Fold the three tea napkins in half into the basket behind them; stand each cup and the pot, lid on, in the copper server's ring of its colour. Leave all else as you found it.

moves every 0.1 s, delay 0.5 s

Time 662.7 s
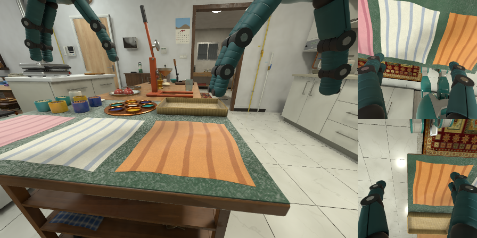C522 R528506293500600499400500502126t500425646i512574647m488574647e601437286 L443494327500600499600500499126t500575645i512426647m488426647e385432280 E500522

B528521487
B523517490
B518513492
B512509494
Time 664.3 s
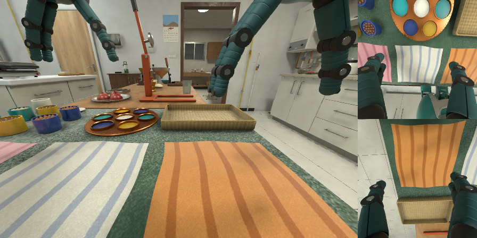C523 R529505291500600499400500500126t500426646i512573647m488573647e603436285 L444493322500600499600500502126t500574646i512427647m488427647e387431275 E500522

R504510499500485500500t500506500i500488500m500488500 L519514488500485500500t500494500i500511500m500511500
R503511499500483500500t500506500i500487500m500487500 L520515487500483499500t500494500i500511500m500511500
R503511499500483500500t500508500i500488500m500488500 L520515486500483499500t500493500i500511500m500511500
R503510498500483500500t500508500i500488500m500488500 L520515486499483500500t500492500i500511500m500511500e513497509
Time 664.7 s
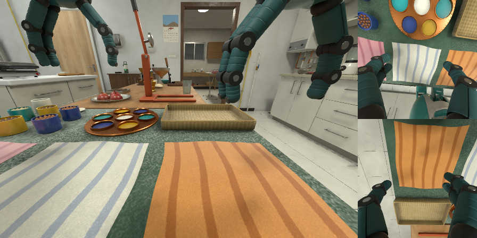C523 R529508290500600499401500488101t500439645i512558647m488558647e603438285 L448496320500600500599500513102t500561646i512442647m488442647e388431276 E500522

R504510499500483500500t500509500i500488500m500488500 L521516487499483500500t500491500i500512500m500512500e515496510
R504511499500483500500t500509500i500495500m500495500 L522515487500483500500t500491500i500511500m500511500
R504511499500483500500t500509500i500495500m500495500 L521515487500483500500t500491500i500505500m500505500
R504511498500483500500t500509500i500496500m500496500e502503499 L520516486500483499500t500491500i500504500m500504500
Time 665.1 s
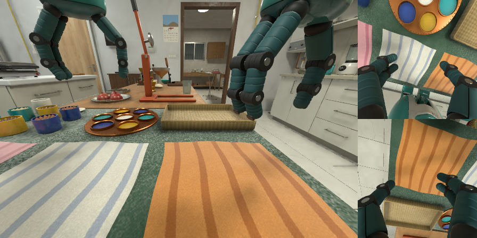C523 R531512290500600499407500464079t500447645i512543646m488543646e604441286 L456502314500600500593500537081t500553646i512455647m488455647e392431280 E500522

R503511498501483500500t500504500i500499500m500499500 L520516486500483499500t500489500
R503510499501483500500t500509499i500492499m500492499 L521515487500483500500t500493498i500508498m500508498
R504511499500483499500t500503500i500499500m500499500 L521515487500483500500t500497500i500501500m500501500
R504511499500483499500t500505500 L521515487500483500500t500492498i500505499m500505499
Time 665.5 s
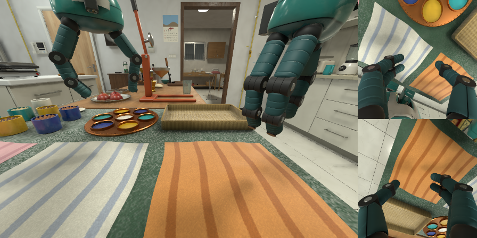C523 R533517289500600499419499441059t500458646i512534647m488534647e606444286 L466509309499600500580501560058t500543646i512467647m488467647e399430285 E500522

R503511498500483500500t500510498i500494499m500494499 L520515486499483500500t500498501i500498501m500498501
R503510498500483500500t500502500i500501500m500501500 L520516486500483500500t500499500i500498500m500498500e525500510
R504510499500483500500 L521516486500483500500e526498509
R504511499500483500500 L521515487500483499500
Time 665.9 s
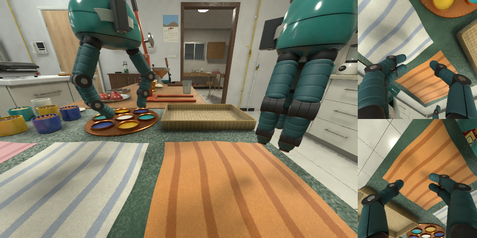C522 R536523292500600500438500422045t500466645i512529646m488529646e609448289 L477517306500600500562500578044t500533645i512472646m488472646e409432293 E500522

R504511498500483500500 L520515487500483500500
R503511498500483500500 L520515486499483500500
R503510499500485500500 L519514488500484500500
R503509499500486500500 L517513489500486500500
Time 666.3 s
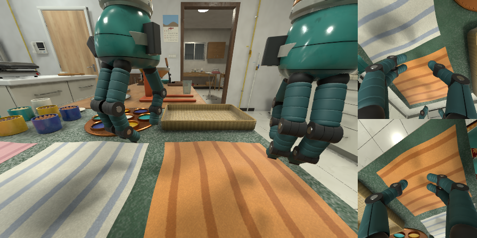C522 R537528291500600500460500408041t500470645i512529646m488529646e610451289 L486524300500600500540500592043t500531645i512470647m488470647e420432298 E500522

R503507499500488500500 L514511491500488500500
R502505499500491500500 L511508493500491499500
R501504499500494500500 L508505495500494499500
R500503500500496500500 L505503497500496500500
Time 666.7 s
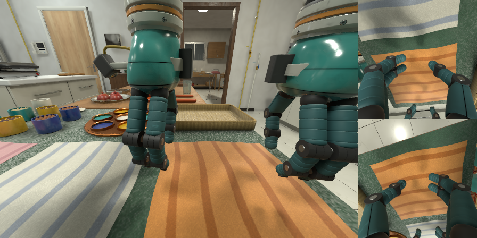C522 R539533291500600500484500401044t500468645i512530646m488530646e611454289 L495531295500600500515500599044t500531645i512470646m488470646e432434301 E500522

hold
hold
hold
R500504500 L500504501
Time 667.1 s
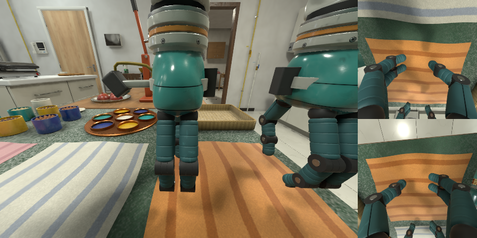C523 R538534287500600500499500400044t500468645i512530646m488530646e610454285 L499534288500600500501500600044t500531645i512470646m488470646e437435299 E500522

R501508499 L500508503
R501510499 L500509503
R500510499 L500509503
R500510499 L501509503
R501509499 L501509503
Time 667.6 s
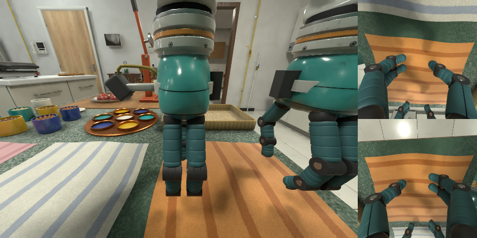C523 R538534287500600500501500400044t500468645i512530646m488530646e609455285 L499534288500600500499500600044t500531645i512470646m488470646e438435299 E500522

R501507500e499501501 L500507502
R500504500 L500504501
R499503500501500500500 L500503500
R500503500 L500503500
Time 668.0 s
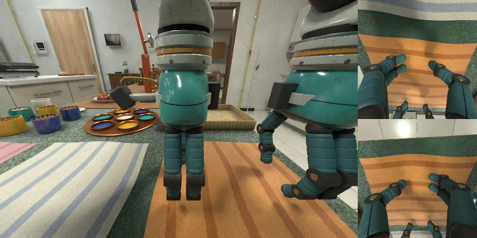C523 R538538287500600499501499400044t500468645i512530646m488530646e609458286 L499538289500600500500500600044t500531645i512470646m488470646e439438301 E500522

R500503500 L500503500e502500500
R500504500 L500503500e502500500
Le502500500
Ri500501501m500501501
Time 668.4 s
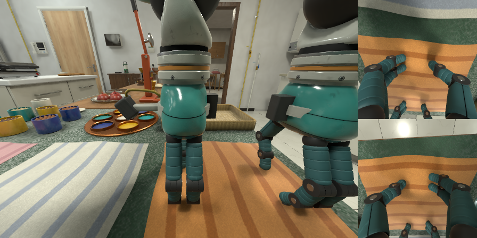C523 R538541287500600500501500400044t500468645i512530646m488530646e609458286 L499541290500600500500500600044t500531645i512470646m488470646e439440301 E500522

Li500499501m500499501
Ri500502501m500502501
Rt500504500i500497501m500498501 Lt500496501i500503501m500503501
Rt500505500i500496501m500496501 Lt500495500i500504500m500504500
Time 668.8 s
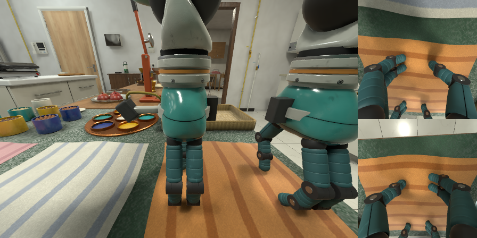C522 R540543290500600500501500400044t500468645i512529646m488529646e611460290 L501543293500600500500500600044t500532645i512470646m488470646e442441304 E500522

Lt500495500i500505500m500505500
Rt500505500i500496500m500496500 Lt500494500i500505500m500505500
Rt500504500i500495500m500495500 Lt500494500i500505500m500505500
Rt500504500 Lt500494500i500505500m500505500
Rt500504500 Lt500494500i500506500m500506500
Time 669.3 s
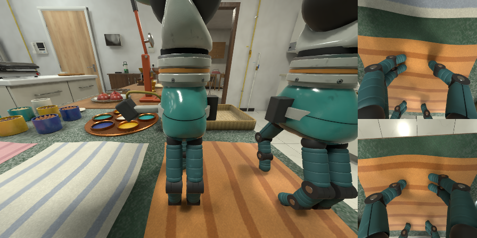C522 R540543290500600499501499400040t500471645i512529646m488528646e611460290 L501542293500600500500500600043t500531646i512470647m488471647e442441304 E500522

Rt500504500i500500501m500501500 Lt500494500
Rt500505500m500501500 Lt500494500i500506500m500506500
Rt500505500 Lt500493499i500506499m500507499
Rt500505500 Lt500493499i500502499m500502499
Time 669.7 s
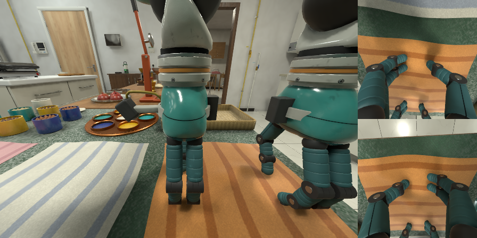C522 R540543289500600499501499400033t500476645i512527646m488527646e611460290 L501542293500600500500500600036t500526646i512472647m488472647e442441305 E500522

Rt500505500i500499500 Lt500494499
Rt500505500 Lt500495500
Rt500505500i500499500 Lt500495500i500501500m500501500
Rt500505500i500499500m500500501 Lt500495500i500501500m500501500
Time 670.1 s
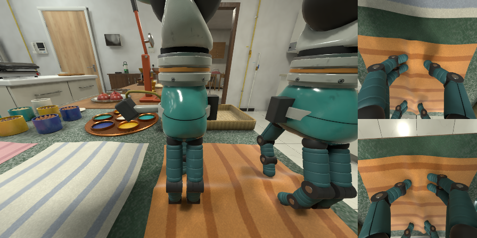C522 R540543290500600499501499400029t500481645i512528647m488528646e611460290 L501542293500600500500500600029t500520646i512474647m488474647e442441305 E500522

Rt500501499i500499500m500499500 Lt500494500
Rt500513494i500488498m500489498 Li500501500
Rt500525486i500478494m500478494 Lt500494500
Rt500530481i500472491m500472491 Lt500493499
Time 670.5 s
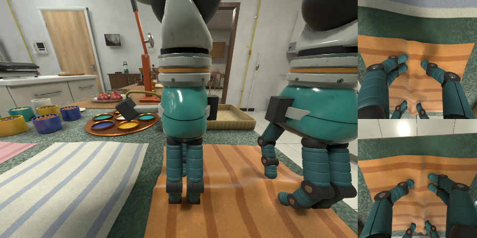C522 R540543290500600500501500400026t500485646i512529647m488529646e611460290 L501542293500600500500500600024t500514646i512473647m488473647e442441304 E500522

Rt500522486i500476491m500478492 Lt500493499
Rt500514492i500483494m500484494 Lt500492499
Rm500484494 Li500501500
Rt500514492m500483494 Lt500493497i500506499m500506499
Rt500515491i500483493m500482493 Lt500482489i500517495m500517495
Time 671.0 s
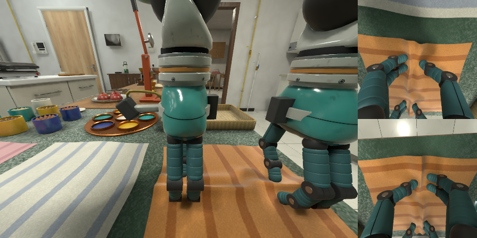C522 R540543290500600500501500400000t500503638i512517644m488517644e610460290 L501542294500600501499499600021t500511647i512473647m488472647e442440304 E500522

Rt500516490i500483492m500481492 Lt500473480i500526491m500526491
Ri500482492m500480492 Lt500475480i500525490m500525490
Rt500517488 Lt500479484i500521492m500521492
Ri500481491m500479491
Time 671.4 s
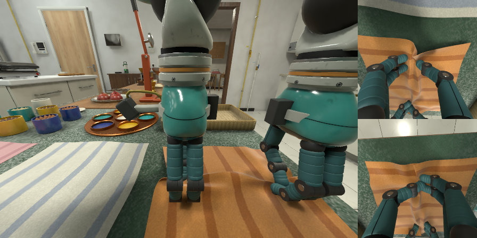C522 R540544290500600500500500400000t500506637i512512644m488514644e611460290 L501542294500600501500499600014t500505646i512473647m488473647e442441304 E500522

hold
hold
R500500500 L499499501
R501497500 L499497501
R501491501 L499492502
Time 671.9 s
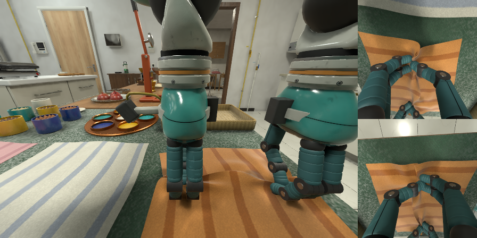C523 R538542287500600500500500400000t500507638i512512644m488514645e609459287 L500541290500600500500500600000t500495640i512482644m488482644e440440301 E500522

R501486501t500518487 L499486501t500479485m500520492
R500481501m500478490 L499481501
R501476501 L499477502
R501474502i500481491 L499475502t500478484i500521491m500521491
R501473502 L499474502
R501473502 L499473502m500522491
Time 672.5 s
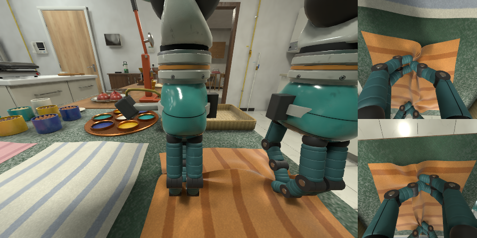C522 R540540290500600500500500400000t500507638i512511644m488515645e611458289 L501540294500600500499500600000t500494640i512483644m488483645e440439304 E500522

R501473501t500518487e501483493 L500473502i500522491
R501473502e501484493 L499474502
R501473503e502485493 L499474502t500478483e493485491
R501474502499500500500e502488493 L499475502
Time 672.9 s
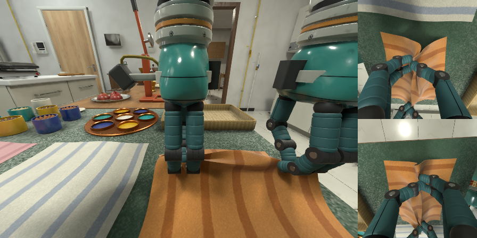C522 R540530291500600501501501400000t500507639i512511644m488515645e613451287 L501530294500600500500500600000t500494641i512483645m488482645e437433301 E500522

R501474502e502487493 L500474502
R501479501t500518486 L499480502
R501484501 L499484502
R501489501 L499490502
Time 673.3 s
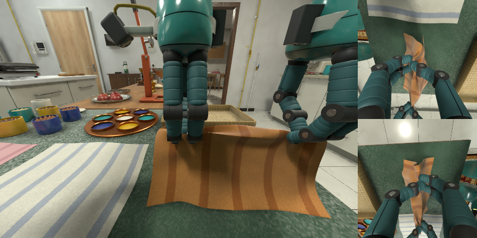C522 R540519292500600500501500400000t500507639i512511644m488515645e613445283 L501519295500600500499500600000t500494641i512483645m488482645e433427298 E500522

R501493501 L499494501
hold
R501500501
hold
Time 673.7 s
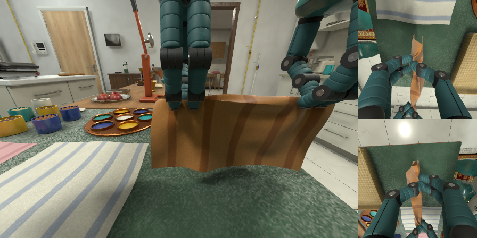C523 R539506289500600500501500400000t500507639i512511644m488515645e612439278 L499506292500600500500500600000t500494641i512483645m488482645e429421292 E500522

hold
hold
hold
hold
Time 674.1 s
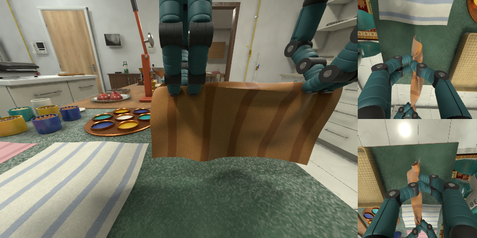C523 R538504289500600500501500400000t500508639i512511644m488515645e612438277 L499504292500600500500500600000t500494641i512483645m488482645e429420291 E500522

hold
hold
hold
hold
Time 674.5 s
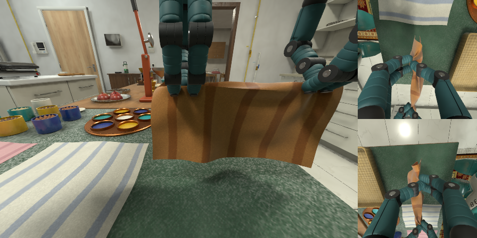C522 R540505293500600500501500400000t500508639i512511644m488515645e614440281 L501505296500600500500500600000t500494641i512483645m488482645e431422294 E500522

hold
hold
R501501502 L499500502501500500500
R501500505 L499500505
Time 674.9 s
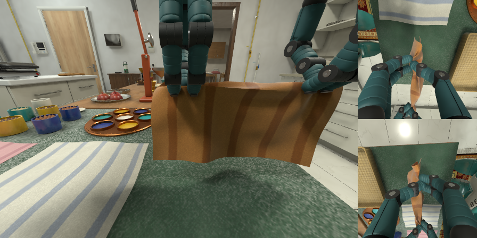C522 R540505293500600500501500400000t500508639i512511644m488515645e614440281 L501505296500600500500500600000t500494641i512483645m488482645e431422294 E500522

R502500509501500500500 L500500509
R502500513502500500500 L500500514502500501500
R502499518502500499500 L501499519503500501500
R503499523503500499500 L501499523503500500500
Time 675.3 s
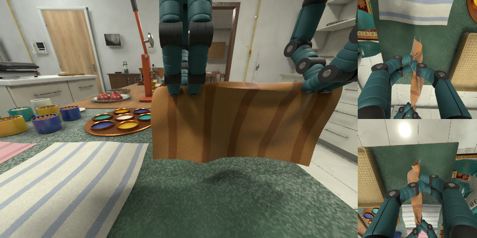C522 R540505293500600500501500400000t500508639i512511644m488515645e614440281 L501505296500600500500500600000t500494641i512483645m488482645e431422294 E500522

R503499528504500500500 L501499528503500500500
R503499532504500500500 L501499533504500500500
R503499538504500500500e494501506 L502499538505500500500
R503499542505500500500e492500507 L502500542506500500500
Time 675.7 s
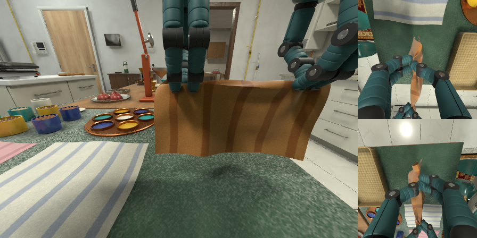C522 R541505299500600502501502400000t500507639i512511644m488515645e613440282 L501505302500600503500497600000t500494641i512483645m488483645e431422295 E500522

R503499545507500499500 L502500544507500500500
R503500546507500499500 L502499546507500501500
R503500546507501500500 L501499547507500501500
R502500547507501500500 L501500547507500500500e511506504
